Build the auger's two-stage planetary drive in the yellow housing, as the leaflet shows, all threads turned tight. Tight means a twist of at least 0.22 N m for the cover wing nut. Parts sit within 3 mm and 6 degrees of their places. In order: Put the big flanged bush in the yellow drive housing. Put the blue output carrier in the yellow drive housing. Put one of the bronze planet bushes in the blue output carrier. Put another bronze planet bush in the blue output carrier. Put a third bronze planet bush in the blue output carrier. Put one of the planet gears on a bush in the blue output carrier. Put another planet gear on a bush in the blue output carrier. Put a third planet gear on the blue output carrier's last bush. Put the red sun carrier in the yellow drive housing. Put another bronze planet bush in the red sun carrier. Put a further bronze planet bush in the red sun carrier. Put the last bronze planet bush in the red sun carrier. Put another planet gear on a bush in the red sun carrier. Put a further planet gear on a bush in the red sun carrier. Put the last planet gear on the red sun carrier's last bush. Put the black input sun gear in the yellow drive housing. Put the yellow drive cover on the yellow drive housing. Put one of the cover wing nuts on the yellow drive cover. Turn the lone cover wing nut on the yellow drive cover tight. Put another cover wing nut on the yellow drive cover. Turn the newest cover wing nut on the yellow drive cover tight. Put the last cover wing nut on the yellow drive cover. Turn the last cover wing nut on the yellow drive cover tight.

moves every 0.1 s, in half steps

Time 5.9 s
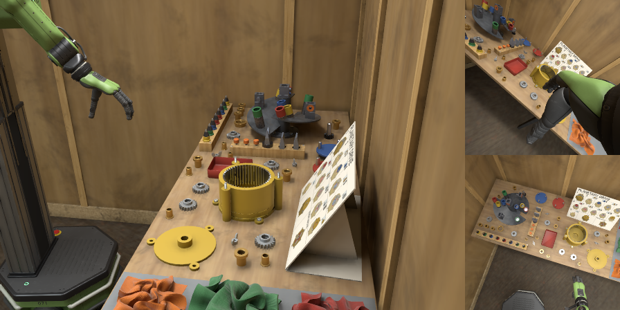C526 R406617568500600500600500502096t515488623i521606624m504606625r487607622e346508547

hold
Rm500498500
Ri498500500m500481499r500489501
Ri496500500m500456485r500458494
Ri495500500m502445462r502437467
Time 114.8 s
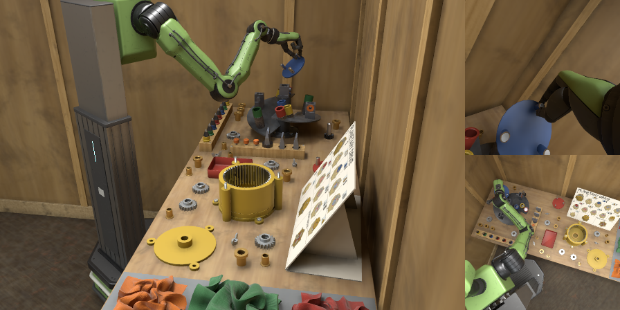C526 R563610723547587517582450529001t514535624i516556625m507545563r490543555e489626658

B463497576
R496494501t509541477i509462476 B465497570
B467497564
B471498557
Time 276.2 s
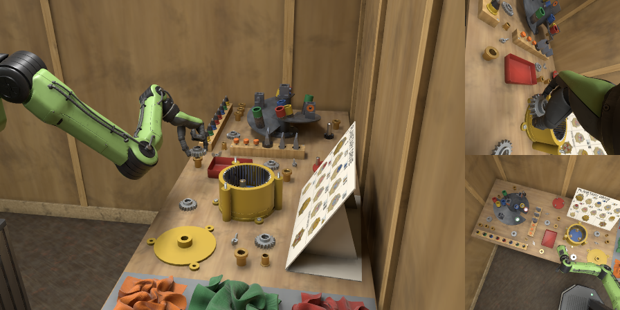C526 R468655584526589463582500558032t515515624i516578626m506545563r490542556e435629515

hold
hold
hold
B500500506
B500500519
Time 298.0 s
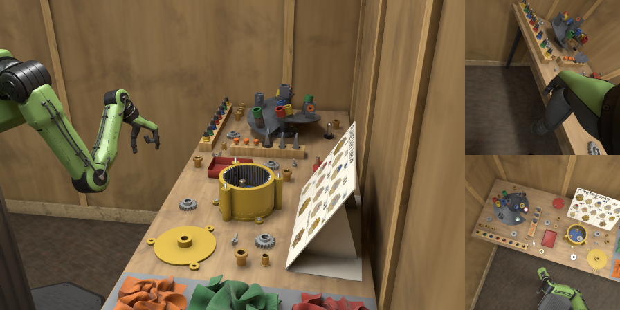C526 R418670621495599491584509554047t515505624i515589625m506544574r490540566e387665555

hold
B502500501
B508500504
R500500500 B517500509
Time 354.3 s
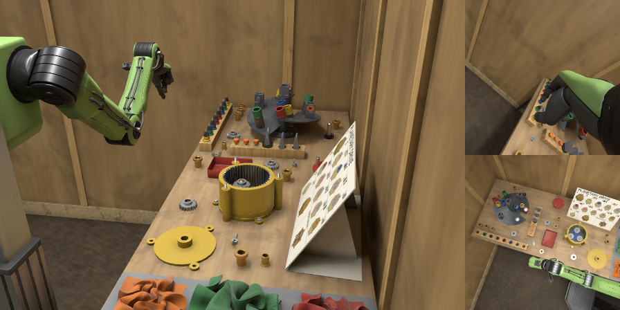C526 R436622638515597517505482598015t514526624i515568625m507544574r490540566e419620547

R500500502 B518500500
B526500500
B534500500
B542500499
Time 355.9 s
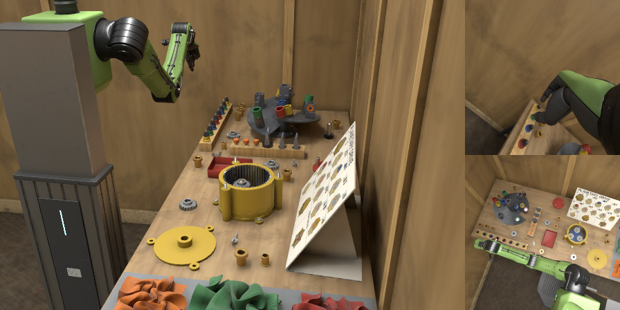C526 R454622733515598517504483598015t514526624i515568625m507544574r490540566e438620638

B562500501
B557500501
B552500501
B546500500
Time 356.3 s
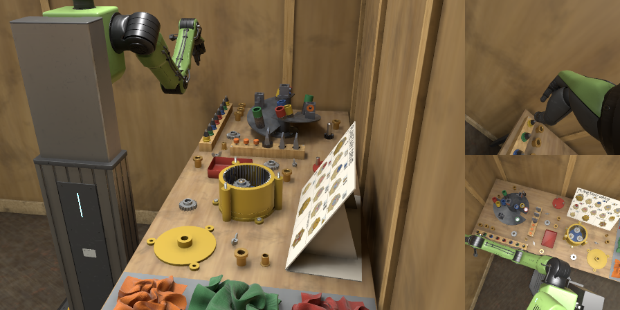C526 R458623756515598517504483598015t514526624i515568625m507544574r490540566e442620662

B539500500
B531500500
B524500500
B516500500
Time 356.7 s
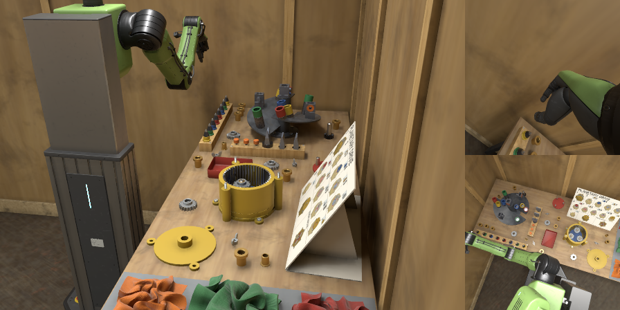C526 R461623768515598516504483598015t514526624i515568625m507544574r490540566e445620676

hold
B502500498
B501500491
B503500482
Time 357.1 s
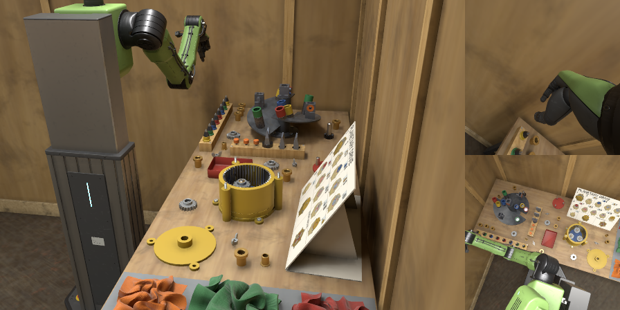C526 R464622768515597516506482598015t514526624i515568625m507544574r490540566e446620678

B505500473
R504502501 B507500465
B509500456
B510500449
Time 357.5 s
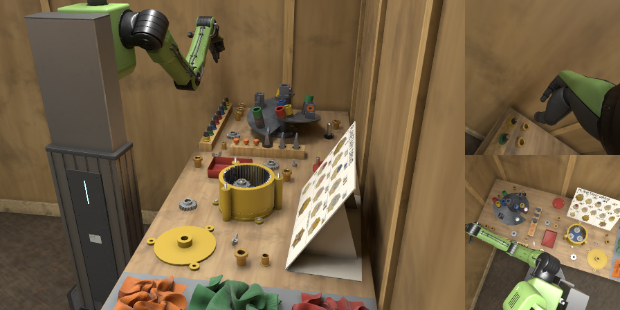C526 R482622762517597515517483597015t514526624i515568625m507544574r490540566e454621674

B511500442
B512500437
B513499431
R502500500 B514499426
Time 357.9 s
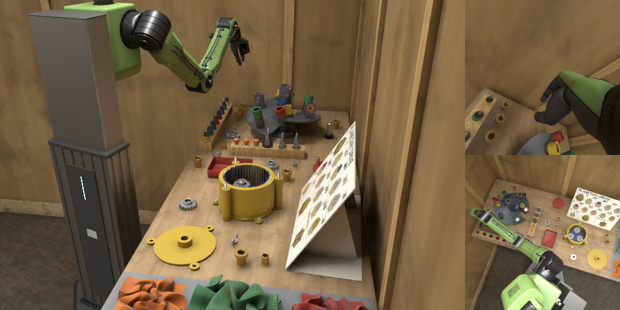C526 R511622746519597511535483592015t514526624i515568625m507544574r490540566e466620666

R502500498 B515499421
B516499419
B517499416
R500500500500500500500 B517499414
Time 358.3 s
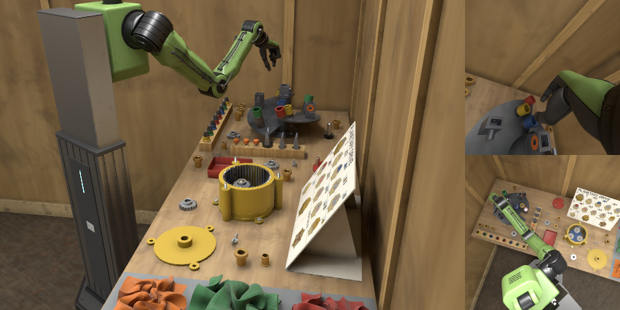C526 R543622719521597506556483581015t514526624i515568625m507544574r490540566e480621652

B517499413
B516499413
B516499414
B516499416
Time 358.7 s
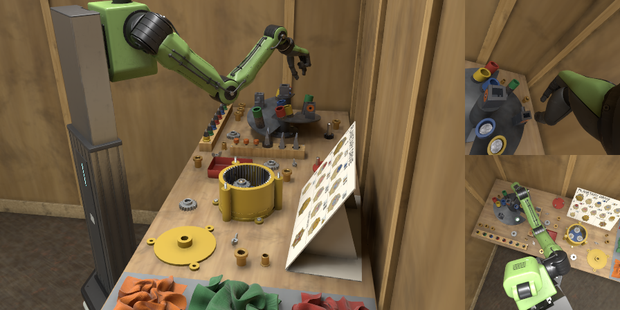C526 R568622684522597501574483565015t514526624i515568625m507544574r490540566e490620635

B516499420
B515499423
B514499427
B513499433
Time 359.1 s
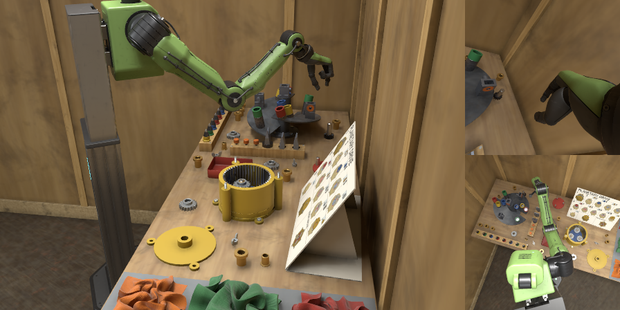C526 R582623648522598496587483547015t514526624i515568625m507544574r490540566e496620617

B512499439
B510499445
B509499453
R498498502 B508499461
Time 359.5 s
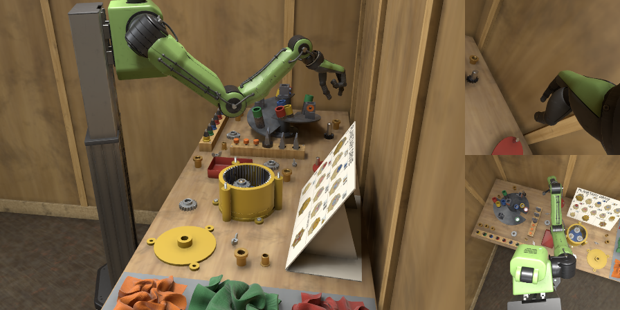C526 R587622622521597492593483533015t514526624i515568625m507544574r490540566e497620603

B507499469
R500500502 B505500477
B503500486
R500500502 B501500494
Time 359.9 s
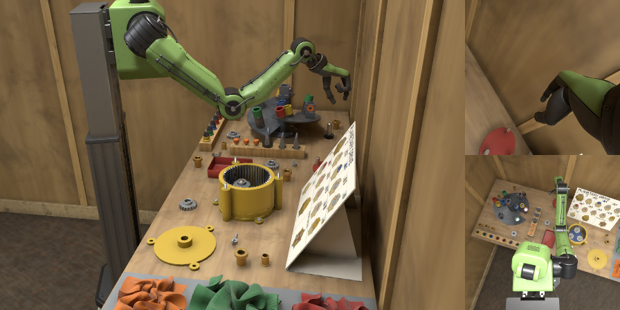C526 R589622612520598491595483527015t514526624i515568625m507544574r490540566e497621598

hold
hold
hold
hold
R502518498
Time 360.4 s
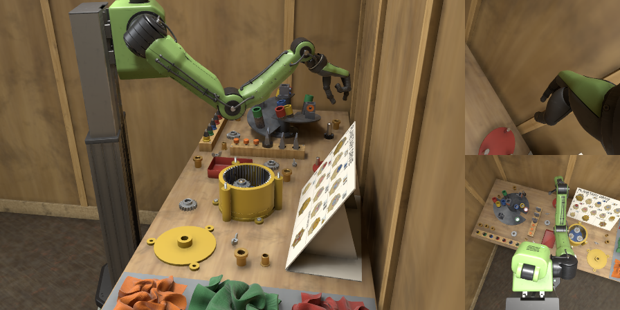C526 R588622612520598491595483527015t514526624i515568625m507544574r490540566e497620598

R504540499
R507568495500502500500
R507588491
R505600489500504500500
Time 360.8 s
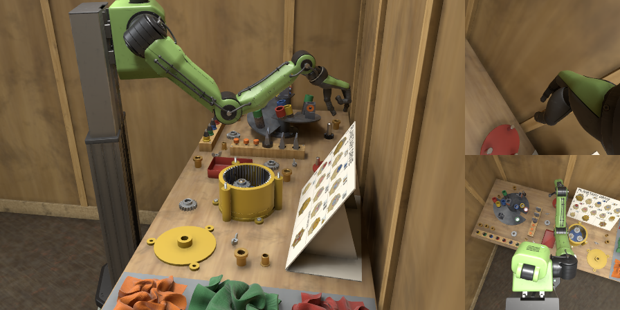C526 R590635611520598491595483527015t514526624i515568625m507544574r490540566e493625596

R500604488
R496600487
R491590489500502500500
R491568491
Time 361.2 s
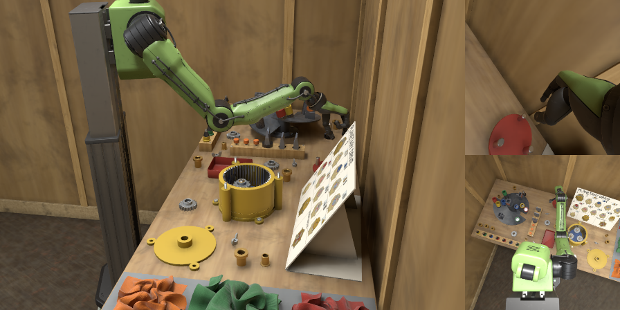C526 R589656608520598491595483525015t514526624i515568625m507544574r490540566e487630594

R493546493500502498500
R497524496
hold
hold
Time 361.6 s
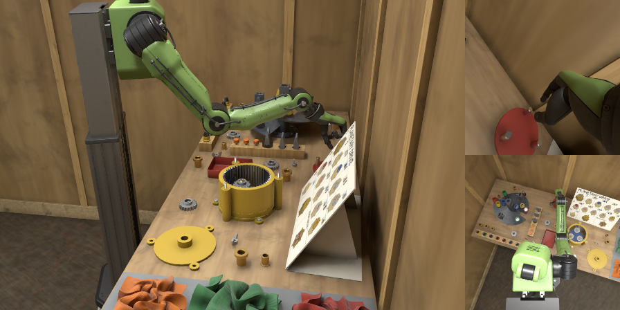C526 R588663607520597491595482524015t514526624i515568625m507544574r490540566e485632593

hold
hold
R506512503
R514524504
R520536503
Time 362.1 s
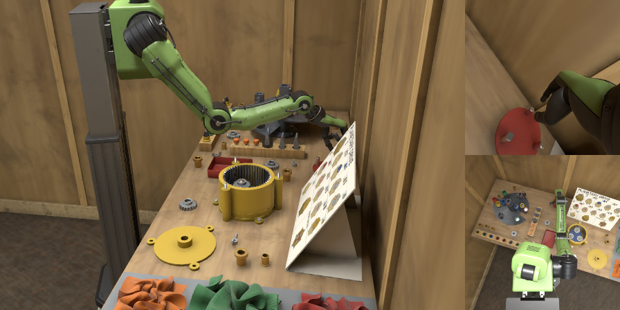C526 R590666608520597491595482524015t514526624i515568625m507544574r490540566e485632594

R522540503
R516538502
R510530501
R504526501500500500500
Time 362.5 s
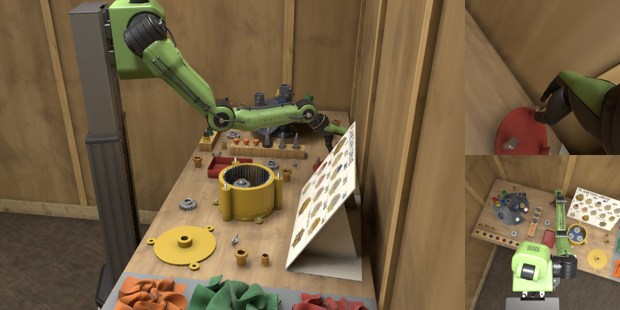C526 R593674608520597491595482524015t514526624i515568625m507544574r490540566e488629594

R500526500
R500526500
R500522500
R500512500
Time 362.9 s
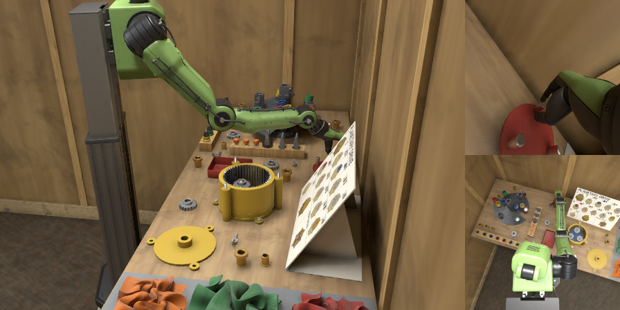C526 R593679608520598491595483524015t514526624i515568625m507544574r490540566e489629594

hold
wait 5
Rt501506500i500496500
hold
Ri500496500
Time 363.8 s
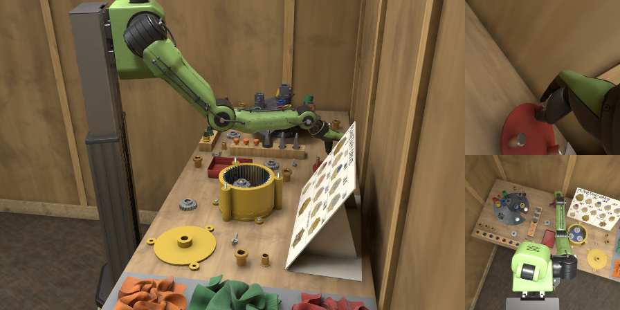C526 R593679608520598491595483524009t515530624i515565625m507544574r490540566e489629594

R502500500t500504500i500496500
Rt499504500i500496500
Rt500499500i501496500
R500500500i501495500
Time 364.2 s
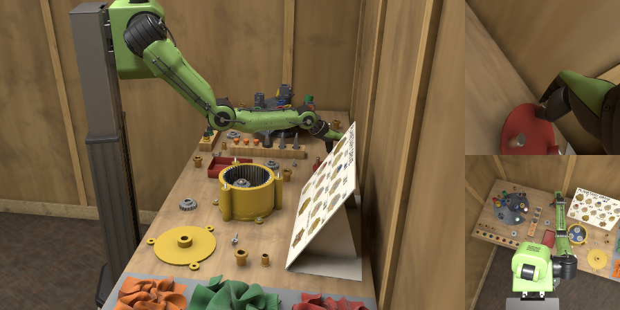C526 R593679608520598491595483524005t515532625i516561625m507544574r490540566e489629594

hold
Ri500496500
Rt500505499i500497499
Rt501511497i501491497m500500498r500500498
Rt501517495i502486494m500500497r500500497
Rt502517494i503484493m500500497
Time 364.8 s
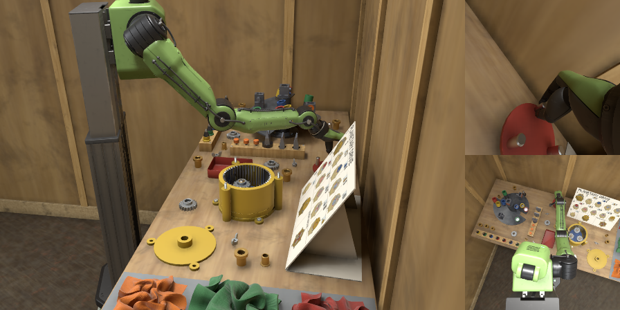C526 R593679608520598491595483524002t515533624i516557625m507544572r490540564e489629594

Rt502517495m500500497r500500497
Rm500500497r500500497
Rt502516495i503484494m500500497r500500497
Rm500500497r500500497
hold
Ri502482493m500500497r500501497
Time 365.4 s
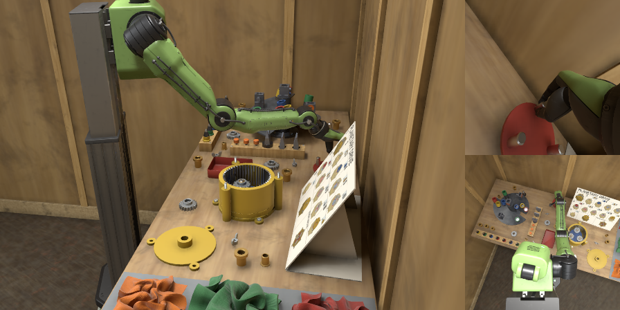C526 R594679608520598491595483524001t515535624i517558625m507544567r490540559e489629594

R498498498
Ri502483493m500500497
Rm500501498r499501499
R498500500
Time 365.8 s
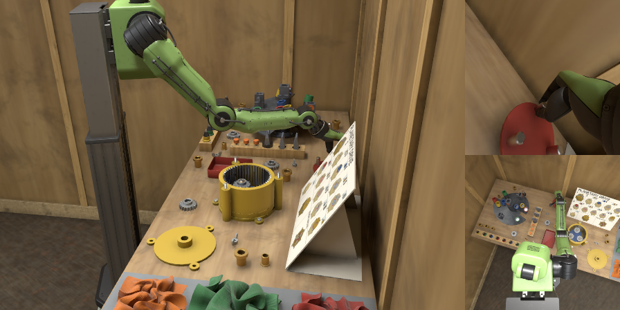C526 R593679608520597491595483524002t515534624i516558625m507545563r490542557e489629594

hold
Rm500500499r500501499
R498500498504504501500
R498498498506508501500
R499498496508508501500
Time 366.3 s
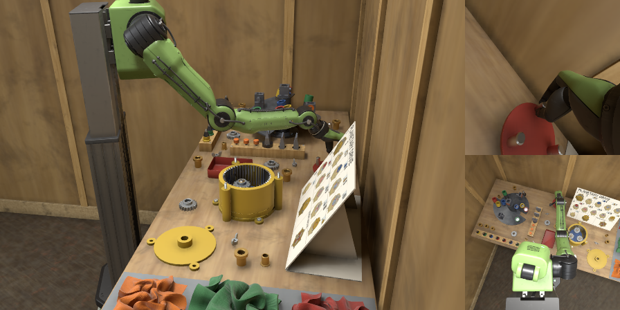C526 R593679607520598493596482521002t515534624i516558625m507545562r490543556e489629594

R499500496506508501500
R499500496506508501500
R497500496506508503500
R497500496506508503500
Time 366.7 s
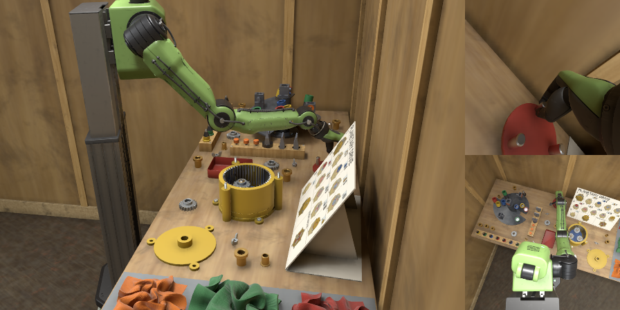C526 R593678607518598496597482515002t515535624i516558625m507545562r490543556e489629593

R497500496506508501500
R497502496506508501500
R497502496508508501500
R497502496506508501500
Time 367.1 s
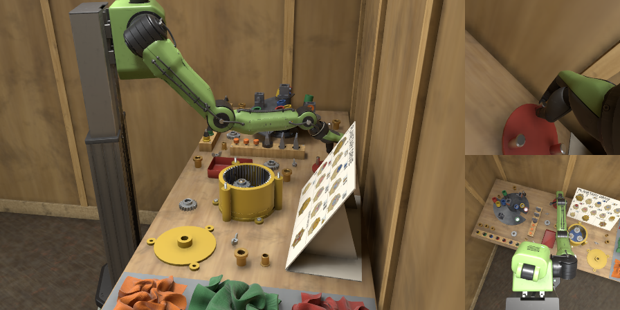C526 R593678606518598500598482509002t514535624i516558625m507545562r490543556e488629593

R497502496506508501500
R495502495506508501500
R493500495508508501500
R492500497508508501500
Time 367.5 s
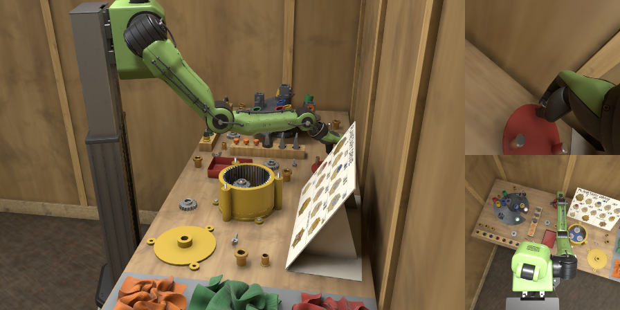C526 R592679606518598504598482502002t514535624i516558625m507545562r490543556e487630592

R490502497506508501500
R490502497506506501500
R488502496506508501500
R490500499508508499500
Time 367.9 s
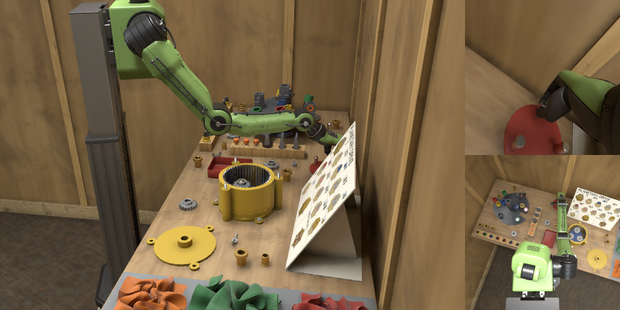C526 R591678605518598508598483497002t514535624i516558625m507545562r490543556e485632591

R490502499508508499500
R490502499506508499500
R488502498506506501500
R482502500506506501500
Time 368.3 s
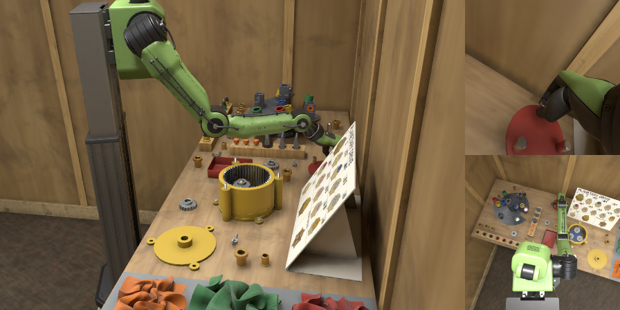C526 R589678605519597512598482491002t514535624i516558625m507545562r490543556e483633591

R478502501506504501500
R476502501504504499500
R475502503504504499500t504514495
R477502503504504501500
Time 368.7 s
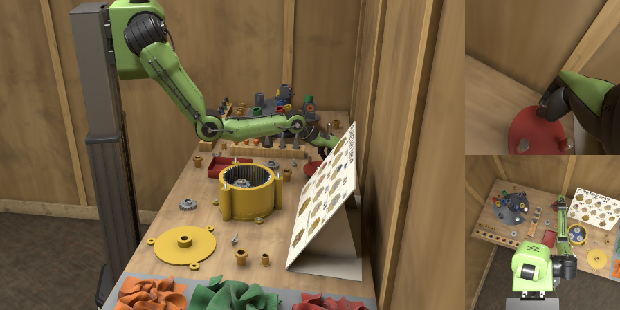C526 R585679605520597515598482487001t514535624i516558625m507545562r490543556e478637590

R483500504504502501500
hold
hold
hold
hold
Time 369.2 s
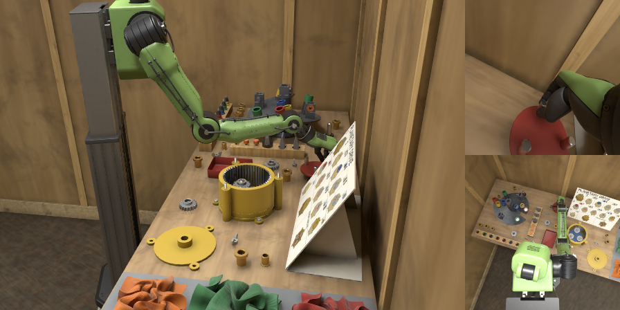C526 R583679606519597516597483486001t514535624i516558625m507545562r490543556e476638590

Rt505511497i503486495
Rt504506498i501491497
Rt504504499
Rm500500501
R498498498t503508498i502489496
R501498494500502500500t501510497i502487495
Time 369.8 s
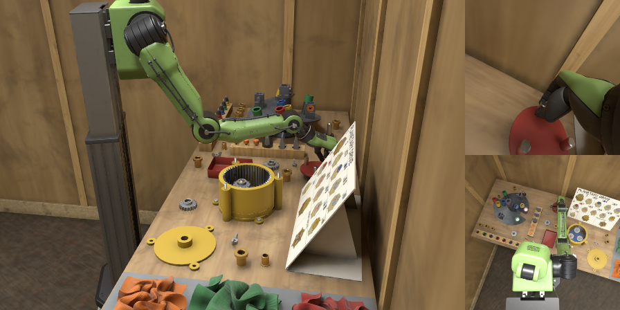C526 R583679606520597516597483486002t517534624i516558625m507545563r490543556e476638590

R501500490t500508498i502489497
R502500488500502500500t499505499i501492498
R501500490500502500500
R499500490500502500500t498507498i501490496
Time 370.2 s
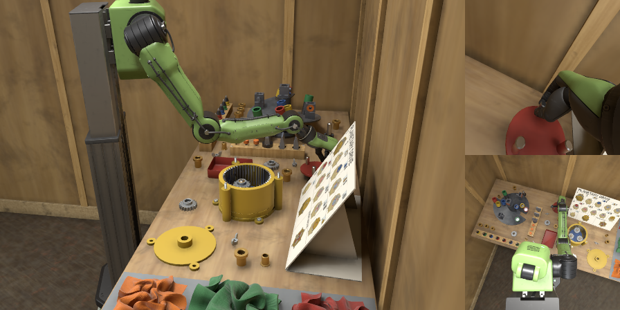C526 R583679604520597516597483484002t518534624i516558626m507545563r490543556e477637589

R499500492500502500500t498506498i501492497
Ri502491497
Rt497505498i501492497
hold
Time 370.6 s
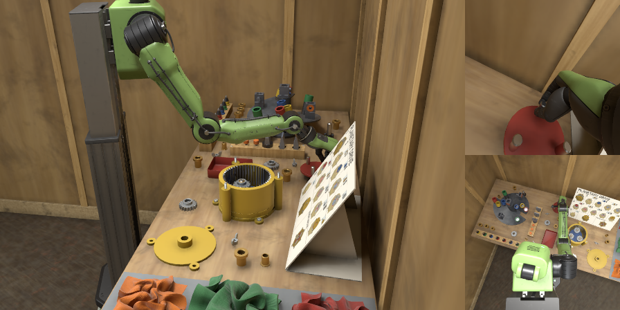C526 R583679603520597516597483483002t518534624i516558625m507545563r490543556e477637588

hold
Rt497507498i501490497
Rt497509497i502489496
Rt498511497i502487495
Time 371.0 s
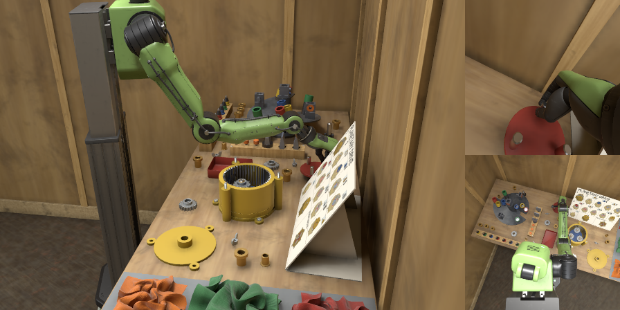C526 R583679603520597516597483483000t515537623i517553624m507545563r490543556e477637588

Rt501511497m500500499
R500498500t502507498i501496498m499500500r500500501
Rt501498500i499505501m500499504r500499504
Rt500489501i498514502m500499510r500500507
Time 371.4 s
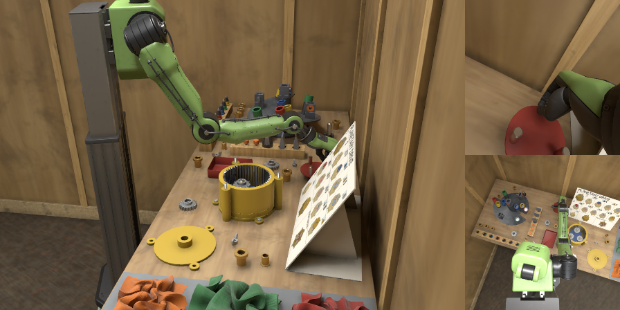C526 R583679603520597516597483483000t515540622i517552623m506545564r490542557e476638588

Rt500486502i498516503m500499506r500498508
Rr500498506
Rm500500502
Ri500502500m500500502
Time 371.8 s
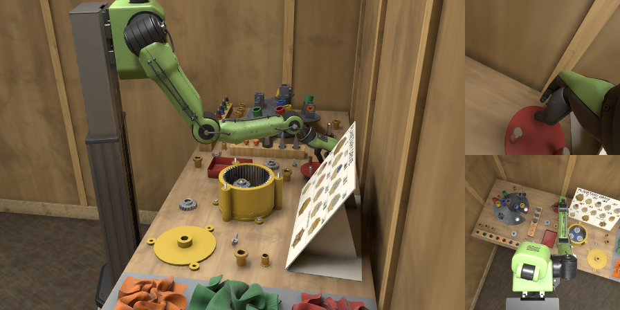C526 R583679603520597516597483483014t515526624i515567626m507543572r490540565e476638588

Rm500500502
Rm500500502
hold
R502500500499500504500
R502500500497498508500
R504498501494496513500
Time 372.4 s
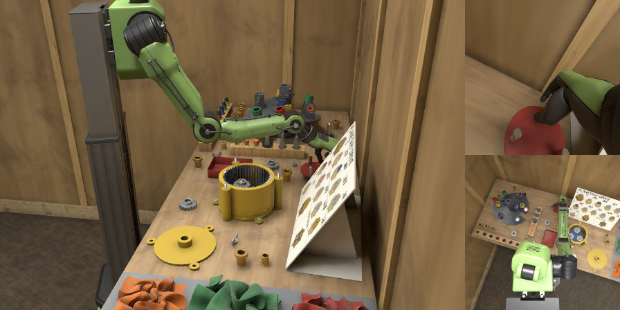C526 R583679603517597515598485484015t515526624i515568626m507543574r490540566e478637589

R502500500494496517500
R504498501494496517500
R502500500493496519500
R504498501494494517500
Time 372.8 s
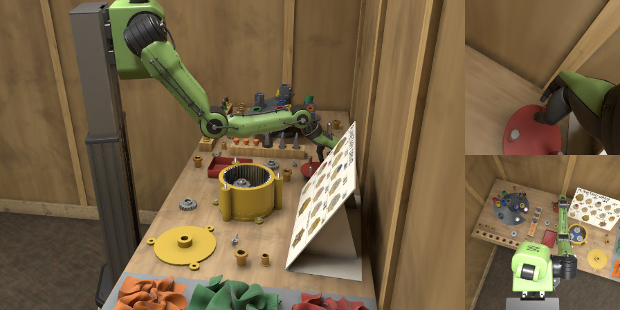C526 R583679602504599511599497488015t515526624i515568626m507543574r490540566e484633590

R504498501494492517500
R502500500494492517500
R502500500494492517500
R502500500494490515500
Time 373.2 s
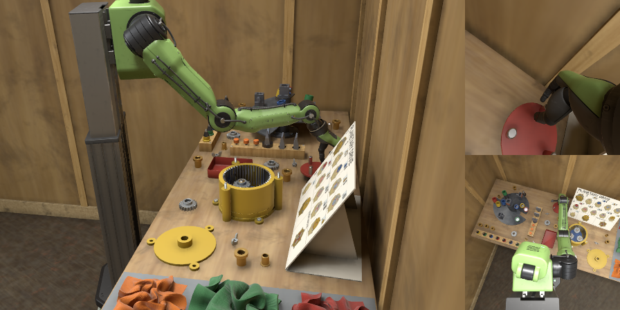C526 R583679602491599506599509493015t515526624i515568626m507543574r490540566e490628591

R504498502492488515500
R502500502492488515500
R502500500494488513500
R502500500495488511500
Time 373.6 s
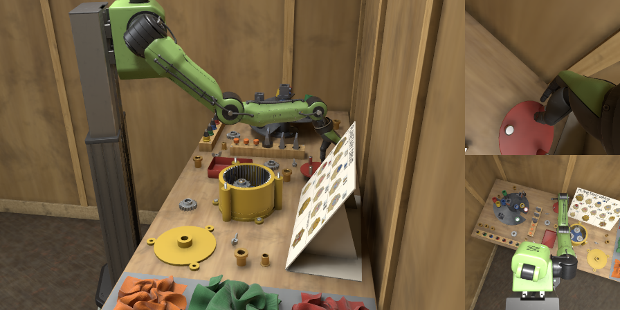C526 R583679602480598499598520501015t515526624i515568626m507543574r490540566e496622592

R502498502495488509500
R500500502497492506500
R500500500
hold
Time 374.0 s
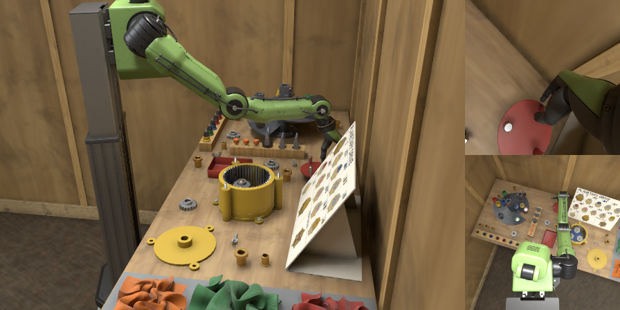C526 R583679602476597495597524506015t515526624i515568626m507543574r490540566e499619593

R500500500500500500500
hold
R500500500
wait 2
R500500498502504500500
R501500496502508500500
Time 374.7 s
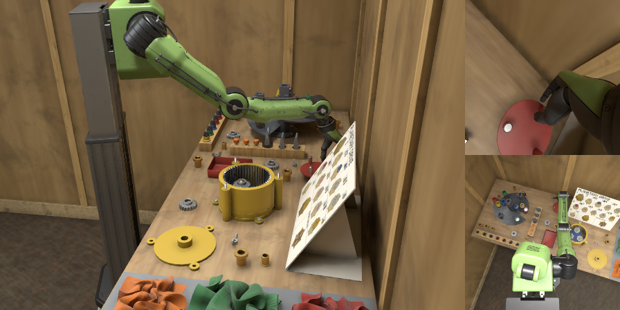C526 R584679602476597496597524505015t515526624i515568626m507543574r490540566e499618593

R499498494502510500500
R499498492504512501500
R499500492504512501500
R501500494504512499500
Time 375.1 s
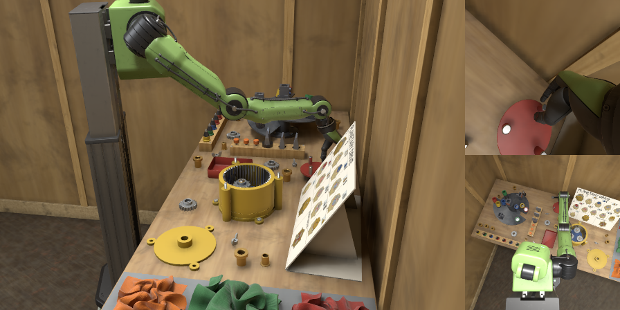C526 R583679601476597500597524498015t515526624i515568626m507543574r490540566e499619592

R501500494504512499500
R501500492502512500500
R499500492502510500500
R499500494502510500500
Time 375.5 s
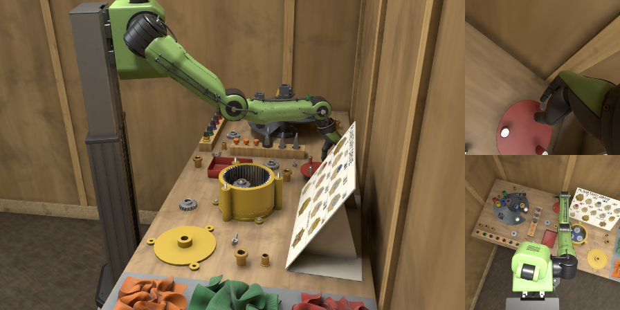C526 R584679600476597505597524490015t515526624i515568626m507543574r490540566e499619591

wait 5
R500500500
hold
hold
hold
R502500500
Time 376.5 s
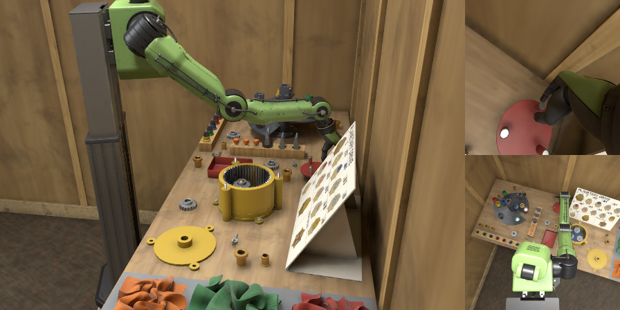C526 R583679599476597506596525488015t515526624i515568626m507543574r490540566e499619591

hold
hold
R500500502
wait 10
Rt500506500i500494500
hold
